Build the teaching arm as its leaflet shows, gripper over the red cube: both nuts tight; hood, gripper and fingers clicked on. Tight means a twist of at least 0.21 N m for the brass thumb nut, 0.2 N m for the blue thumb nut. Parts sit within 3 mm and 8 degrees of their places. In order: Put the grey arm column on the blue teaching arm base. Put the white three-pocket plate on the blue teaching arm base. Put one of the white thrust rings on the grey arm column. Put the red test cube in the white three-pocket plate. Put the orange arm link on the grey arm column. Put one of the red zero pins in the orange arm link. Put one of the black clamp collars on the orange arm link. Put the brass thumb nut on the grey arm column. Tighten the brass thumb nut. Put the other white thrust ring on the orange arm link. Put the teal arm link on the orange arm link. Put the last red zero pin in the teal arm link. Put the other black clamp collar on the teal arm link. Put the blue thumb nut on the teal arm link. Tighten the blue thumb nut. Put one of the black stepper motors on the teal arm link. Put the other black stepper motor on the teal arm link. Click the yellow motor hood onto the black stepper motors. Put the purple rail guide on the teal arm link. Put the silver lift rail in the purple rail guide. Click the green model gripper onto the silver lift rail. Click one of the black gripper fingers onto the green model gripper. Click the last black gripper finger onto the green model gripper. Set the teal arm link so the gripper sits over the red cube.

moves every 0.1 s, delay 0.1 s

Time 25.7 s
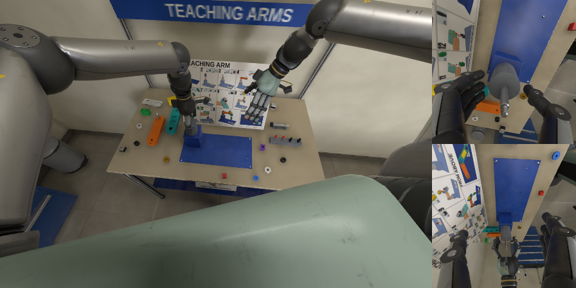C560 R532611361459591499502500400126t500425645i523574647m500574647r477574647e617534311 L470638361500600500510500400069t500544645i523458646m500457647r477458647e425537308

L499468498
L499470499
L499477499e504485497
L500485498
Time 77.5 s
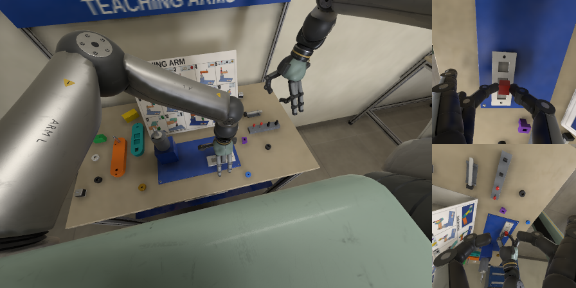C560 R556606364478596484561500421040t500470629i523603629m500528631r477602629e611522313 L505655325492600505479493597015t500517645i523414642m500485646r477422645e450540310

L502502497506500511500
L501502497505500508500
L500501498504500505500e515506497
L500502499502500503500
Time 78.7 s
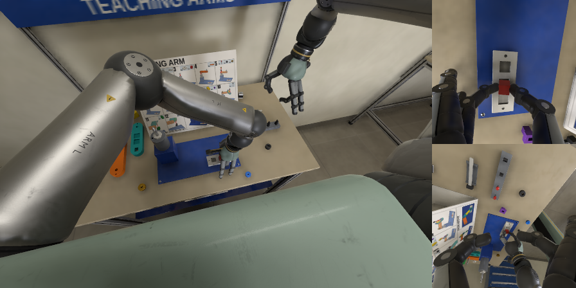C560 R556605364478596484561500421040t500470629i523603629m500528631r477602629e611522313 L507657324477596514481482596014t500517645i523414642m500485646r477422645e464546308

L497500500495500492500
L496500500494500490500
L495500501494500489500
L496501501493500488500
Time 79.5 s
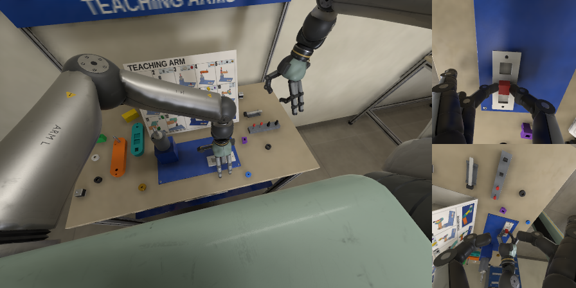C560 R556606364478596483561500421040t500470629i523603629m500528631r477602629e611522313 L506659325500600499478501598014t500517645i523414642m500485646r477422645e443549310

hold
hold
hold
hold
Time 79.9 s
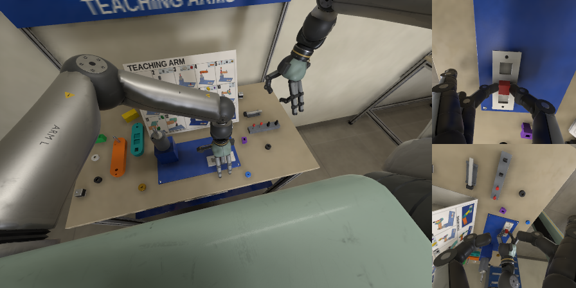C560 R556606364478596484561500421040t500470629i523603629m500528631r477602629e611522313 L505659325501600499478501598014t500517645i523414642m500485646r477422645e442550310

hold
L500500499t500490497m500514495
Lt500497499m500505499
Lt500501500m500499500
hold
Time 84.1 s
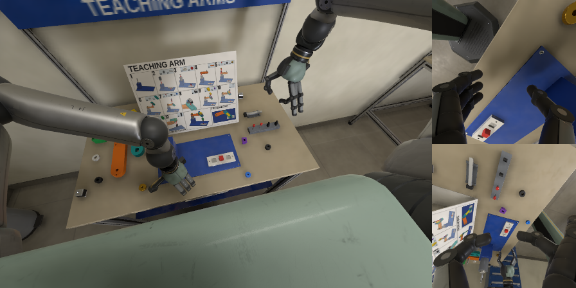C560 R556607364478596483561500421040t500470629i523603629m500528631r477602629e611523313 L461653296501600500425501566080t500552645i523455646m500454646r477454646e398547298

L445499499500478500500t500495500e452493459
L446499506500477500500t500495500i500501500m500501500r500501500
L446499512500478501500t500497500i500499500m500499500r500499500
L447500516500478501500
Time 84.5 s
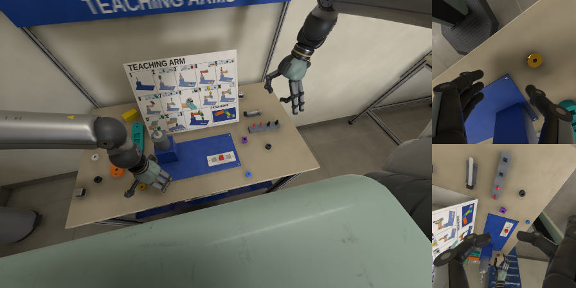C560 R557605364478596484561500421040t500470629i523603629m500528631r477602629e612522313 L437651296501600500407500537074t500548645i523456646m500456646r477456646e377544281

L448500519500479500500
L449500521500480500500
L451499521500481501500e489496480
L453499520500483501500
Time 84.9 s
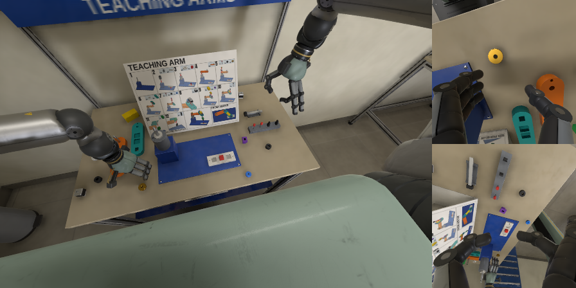C560 R557605364478596484561500421040t500470629i523603629m500528631r477602629e612522313 L415652305501600500400501506074t500547645i523456646m500456646r477455646e366545264

L457499519500485501500
L462500517500488500500
L468499514501491500500
L474499511501493501500
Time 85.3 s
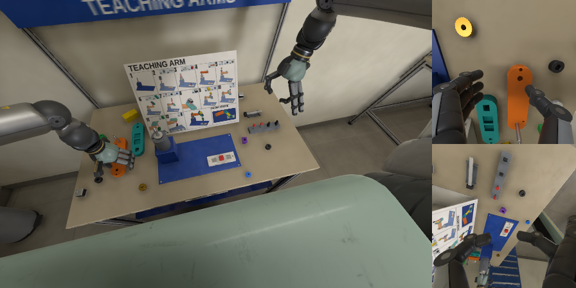C560 R557606364478596484561500421040t500470629i523603629m500528631r477602629e612522313 L396652313501600500401501485074t500547645i523456646m500456646r477455646e363545258

L480499508501494501500
L486499505
L492499503500498500500
hold
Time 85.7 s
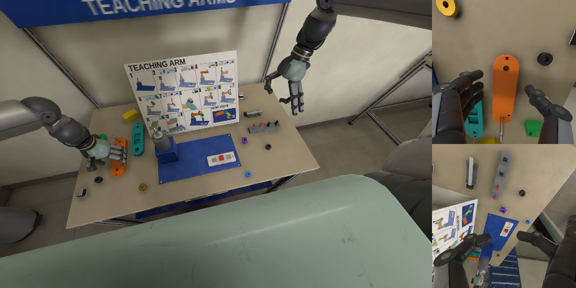C560 R557606364478596484561500421040t500470629i523603629m500528631r477602629e612522313 L388652317500600500402500478074t500547645i523456646m500456646r477455646e362545256

hold
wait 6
L501499499
hold
hold
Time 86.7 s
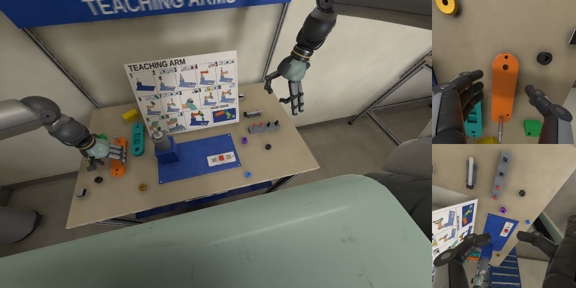C560 R557606364478596484561500421040t500470629i523603629m500528631r477602629e612522313 L388652317500600500403500477074t500547645i523456646m500456646r477455646e362545257

hold
L500504499
L500508498
L500514497
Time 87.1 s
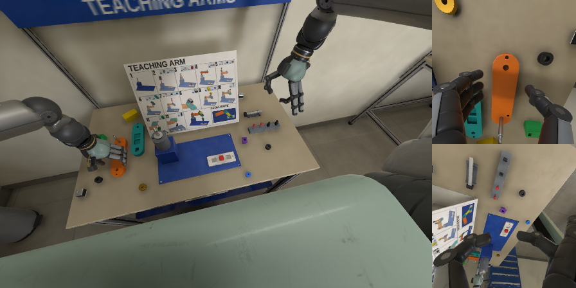C560 R557606364478596484561500421040t500470629i523603629m500528631r477602629e612522313 L388653317500600500403500477074t500547645i523456646m500456646r477455646e362546257

L501519497500500501500
L501518498
L500514499e502512504
L500510499
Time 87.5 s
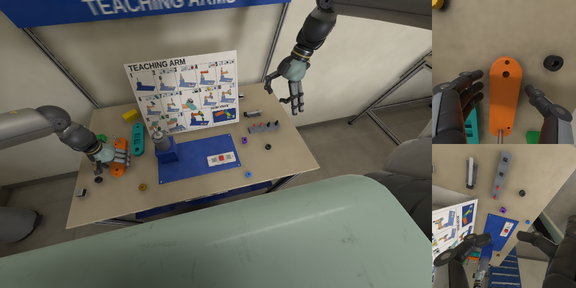C560 R557606364478596484561500421040t500470629i523603629m500528631r477602629e612522313 L389661316499600500403499477074t500547645i523456646m500456646r477455646e363549259

L500506498
L500502499
hold
hold
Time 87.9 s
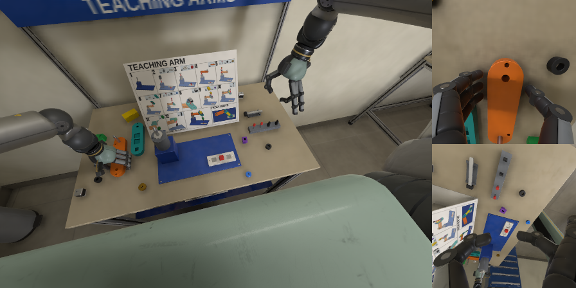C560 R557605364478596484561500421040t500470629i523603629m500528631r477602629e612522313 L388663316500600500403500477074t500547645i523456646m500456646r477455646e363551259

Lt500499500i500502500m500502500r500502500
Lt500495500i500505500m500505500r500505500
hold
Lt500495500i500505500m500505500r500505500
Lt500495500i500505500m500505500r500505500
Lt500495500i500505500m500505500r500505500
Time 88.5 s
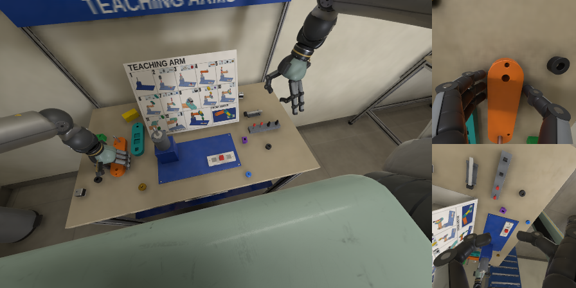C560 R557605364478596484561500421040t500470629i523603629m500528631r477602629e612522313 L388663316500600500403500477064t500543645i523461646m500461646r477460646e363551259

Lt500495500i500505500m500505500r500505500
Lt500495500i500505500m500505500r500505500
Lt500495500i500505500m500505500r500505500
Lt500495500i500505500m500505500r500505500
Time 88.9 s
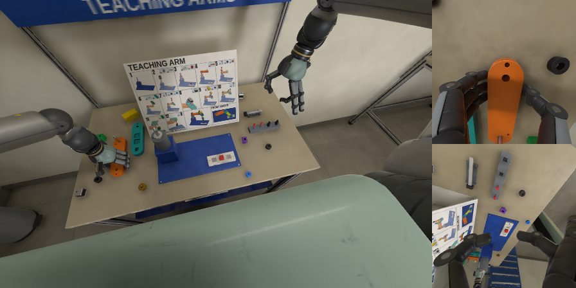C560 R557605364478596484561500421040t500470629i523603629m500528631r477602629e612522313 L388663316500600500403500477054t500538645i523466646m500466646r477466646e363551259

Lt500499500i500500501m500501500r500501500
Lt500489498i500504499m500505499r500505499
Lt500478494i500510498m500510498r500510498
Lt500471491i500514497m500514497r500514497
hold
L501496499t500472492i500515497m500516497r500515497
L501491499t500473492
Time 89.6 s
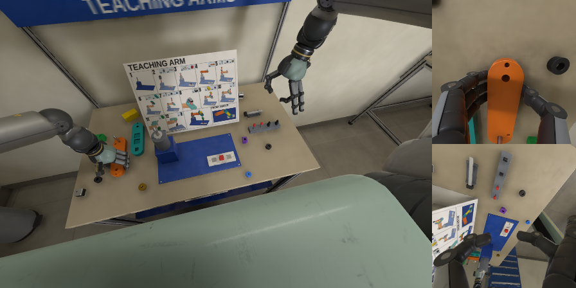C560 R557605364478596484561500421040t500470629i523603629m500528631r477602629e612522313 L388663316500600500403500477050t500535644i523467646m500467646r477467646e363551259

L501487500
L501485499
L500485499
L500487499
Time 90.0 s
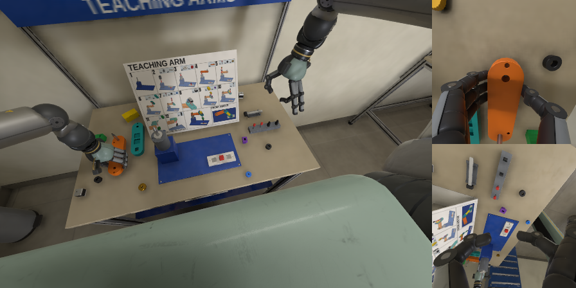C560 R557605364478596483561500421040t500470629i523603629m500528631r477602629e612522313 L389658316500600500403500477050t500535644i523467646m500467646r477467647e363549258

L500493499
hold
hold
hold
L503494500501502500500
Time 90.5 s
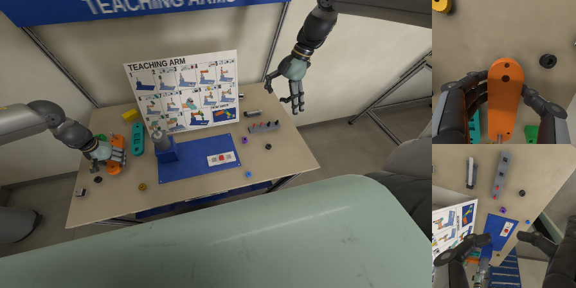C560 R557605364478596484561500421040t500470629i523603629m500528631r477602629e612522313 L389656316500600500403500477050t500535644i523467646m500467646r477467647e363548257

L505489501501503500500
L508482503500505500500
L512476505500508500500
L515470507501512500500
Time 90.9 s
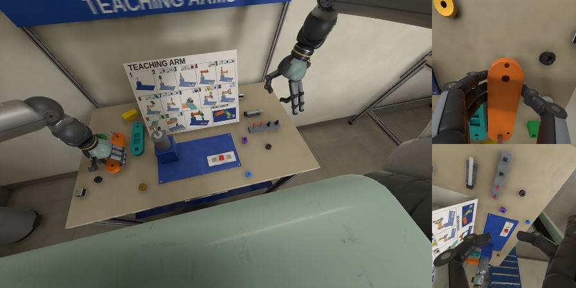C560 R557605364478596484561500421040t500470629i523603629m500528631r477602629e612522313 L391651317500600500402500482050t500535644i523467646m500467646r477467647e363546257

L518465509501516500500
L521459510500520500500e509479514
L523456510500523499500e512470515
L524453512500526499500e514465514
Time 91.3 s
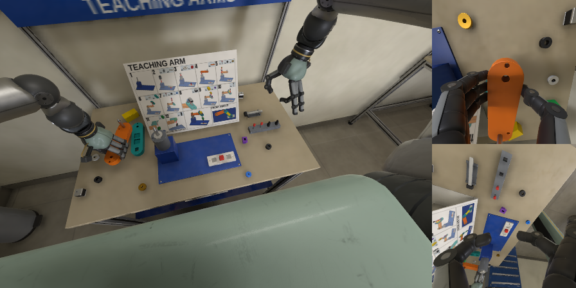C560 R557605364478596484561500421040t500470629i523603629m500528631r477602629e612522313 L398637321500600500400500505050t500535644i523467646m500467646r477467647e365540260

L524453512501527500500e516468514
L526454512501527500500e519465514
L528455514501528499500e522465515
L532461516501528499500e524473519
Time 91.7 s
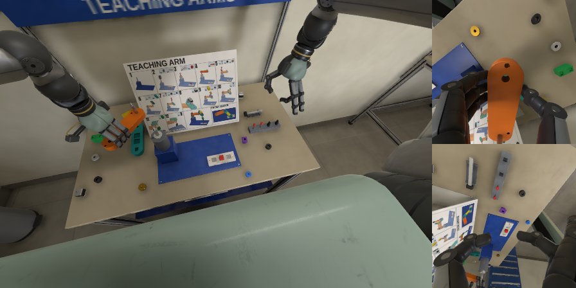C560 R557605364478596483561500421040t500470629i523603629m500528631r477602629e612522313 L409617327501600501410501544050t500535644i523467646m500467646r477467647e371524266

L536469518501526499500e529474522
L538479519501523499500e533474523
L537487519501520500500
L534493517501517500500
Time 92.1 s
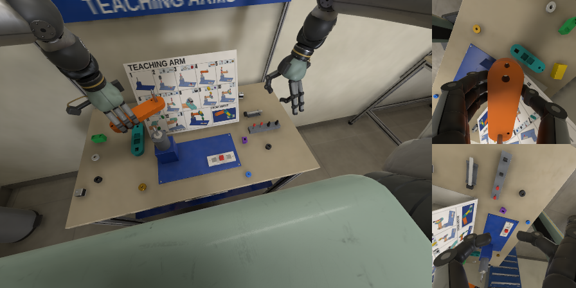C560 R557606364478596484561500421040t500470629i523603629m500528631r477602629e612522313 L424604335502600501434501576050t500535644i523467646m500467646r477467647e383512274

L530497514501513499500
L524499511501510499500
L519499509501508499500
L514499507501505499500
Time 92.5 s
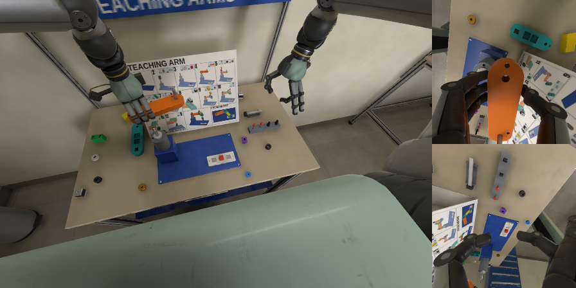C560 R557606364478596483561500421040t500470629i523603629m500528631r477602629e611522313 L437602342502600500452501588050t500535644i523467646m500467646r477467647e393509283

L509499504501503499500
L504498501
hold
hold
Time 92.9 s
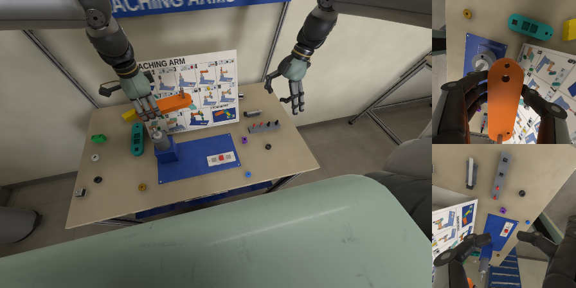C560 R557606364478596483561500421040t500470629i523603629m500528631r477602629e611522313 L442602345503600501457500591050t500535644i523467646m500467646r477467647e397510285

L499499498
hold
hold
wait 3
L498499498
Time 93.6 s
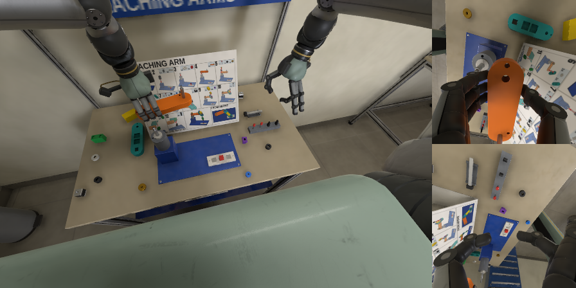C560 R557606364478596483561500421040t500470629i523603629m500528631r477602629e612522313 L442602345503600501457500590050t500535644i523467646m500467646r477467647e397510285

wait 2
L499498498
hold
L500498498
L503499494
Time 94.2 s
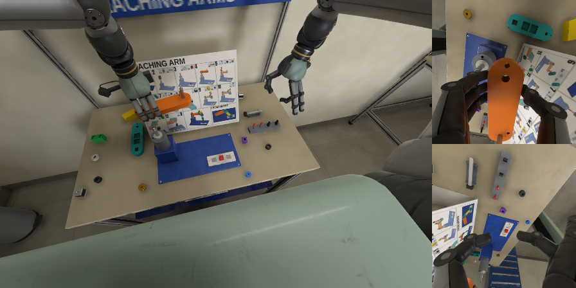C560 R557606364478596483561500421040t500470629i523603629m500528631r477602629e612522313 L441602344503600501457500590050t500535644i523467646m500467646r477467647e396510285

L506500490
L508500485499500499500e501498499
L511500482
L512501481
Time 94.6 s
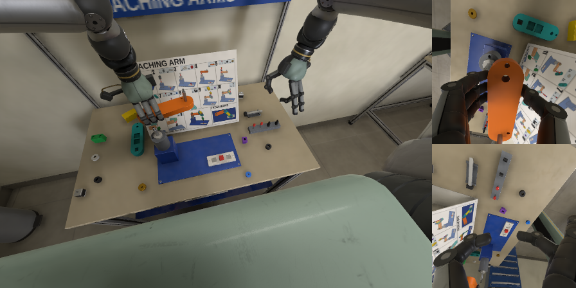C560 R557605364478596483561500421040t500470629i523603629m500528631r477602629e612522313 L445603340503600500457501590050t500535644i523467646m500467646r477467647e396509284

L512502481
L510503484499499499500
L507505488
L503507493
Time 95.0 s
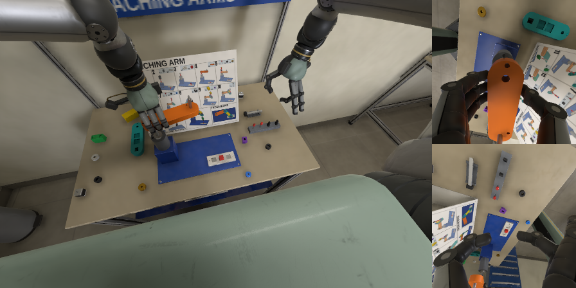C560 R557605364478596484561500421040t500470629i523603629m500528631r477602629e611522313 L450604333503600499456502590050t500535644i523467646m500467646r477467647e395509284

L500507497
L499504498
hold
hold
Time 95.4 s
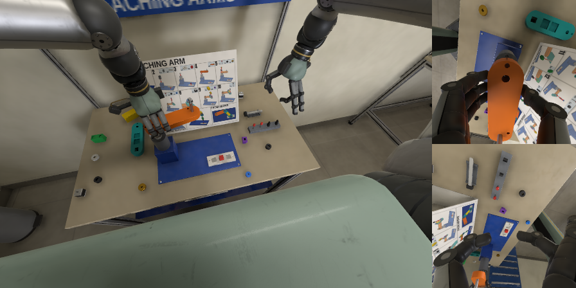C560 R557605364478596483561500421040t500470629i523603629m500528631r477602629e612522313 L450607332503600499456502590050t500535644i523467646m500467646r477467647e395511285

hold
L500499499501500500500
hold
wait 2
L498501499
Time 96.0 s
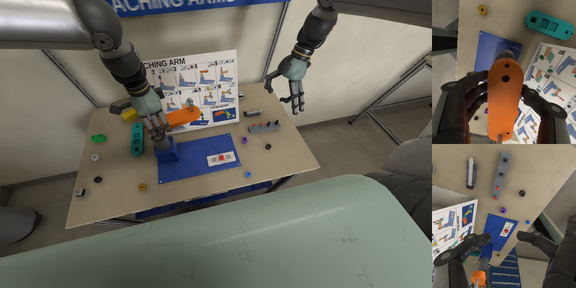C560 R557605364478596483561500421040t500470629i523603629m500528631r477602629e611522313 L450607332503600500456502590050t500535644i523467646m500467646r477467647e395511285

L498503499502500499500
L498504499
L499504498
L499503499500500500500
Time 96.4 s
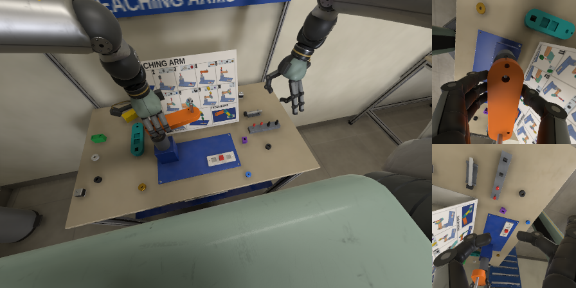C560 R557605364478596484561500421040t500470629i523603629m500528631r477602629e612522313 L450609332504600501456501590050t500535644i523467646m500467646r477467647e394512285

hold
hold
L499498498
hold
hold
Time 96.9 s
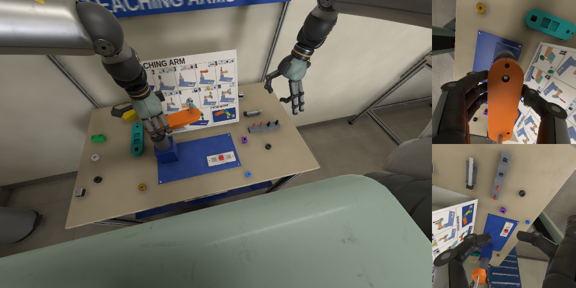C560 R557605364478596483561500421040t500470629i523603629m500528631r477602629e611522313 L450610332503600501456501590050t500535644i523467646m500467646r477467647e394512285

L499503499
L499507499
L499512498
L499514498
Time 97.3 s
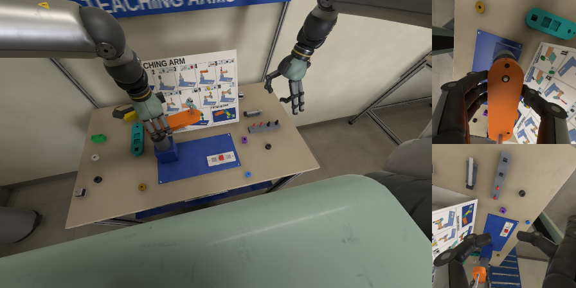C560 R557605364478596484561500421040t500470629i523603629m500528631r477602629e611522313 L450612333503600501456501590050t500535644i523467646m500467646r477467647e394513286

L499511499
L499506499
L499503498t500474493i500516496m500516496r500516496
hold
